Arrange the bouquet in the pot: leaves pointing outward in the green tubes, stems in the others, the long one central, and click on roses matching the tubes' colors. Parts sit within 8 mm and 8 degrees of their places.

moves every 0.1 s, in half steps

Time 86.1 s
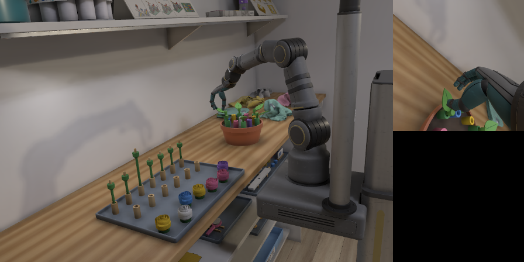C518 R515587601500600501426499567030t512518604i520561605m506561605e573526518

R396498407499496498500
R398498403
R403498400
R408498396498498501500
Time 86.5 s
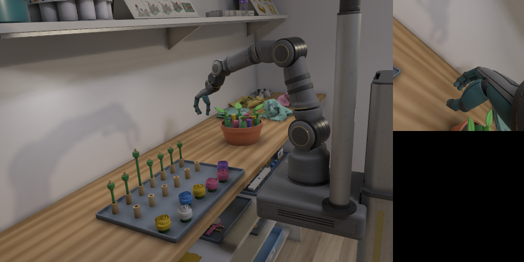C518 R497587585500600501425500566030t512518604i520561605m506561605e571525513

R412498393
R417498389500496500500
R425504389
R432508393
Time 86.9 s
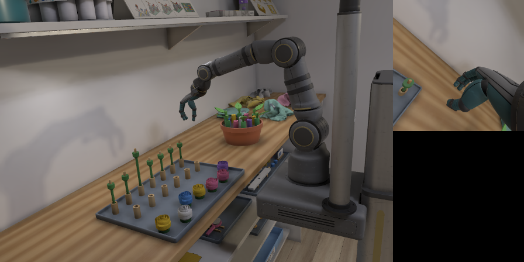C518 R485587568500600501424500565030t512518604i520561605m506561605e569525509

R442514404497498500500
R453520418
R465528436
R474532452500498500500
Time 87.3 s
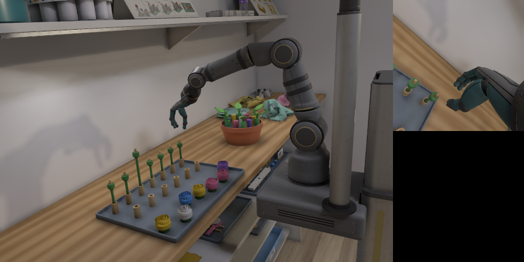C518 R475591552501600500423500564030t512518604i520561605m506561605e567525507

R485532472
R492528486
R498522497
R500518500
